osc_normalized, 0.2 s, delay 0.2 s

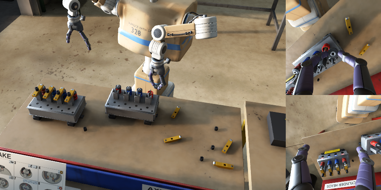R 325 -307 298, 0 0 -100, 0 100 0, 126, tips 0 -74 146, 0 74 147. L 325 179 194, 0 1 -100, 32 95 1, 24, tips 0 20 146, 0 -21 146. Base. Camera 1321 622 1142, -65 -34 -68, -47 88 1

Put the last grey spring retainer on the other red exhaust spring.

[0.000, 0.000, 0.000, 0.000, 0.000, 0.000, -1.00, 0.000, 0.000, 0.000, 0.000, 0.000, 0.000, -0.001, -0.037, -0.029, 0.000, -0.002, -0.007, 0.85, 0.000, 0.000, 0.000, 0.000, 0.000, 0.000, 0.000, 0.000, 0.000]
